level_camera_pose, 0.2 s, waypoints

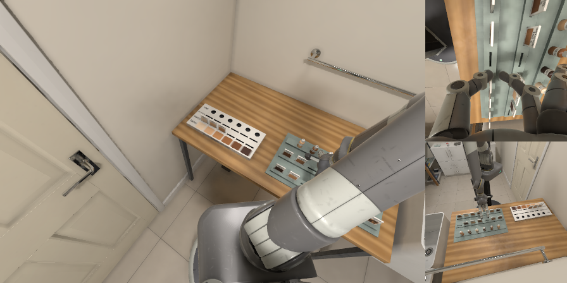R 453 783 321, 6 99 10, 56 -12 82, 11, tips 0 -18 176, 30 122 159, 0 16 178, -30 124 157. Base. Camera 894, 0 84 55, 100 0 0
R613696330506599510556488582011t500500500i500500500m500500500r500500500 B500500500

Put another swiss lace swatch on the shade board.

R625696321507599509556489582010i500503498r500499501 B500500499
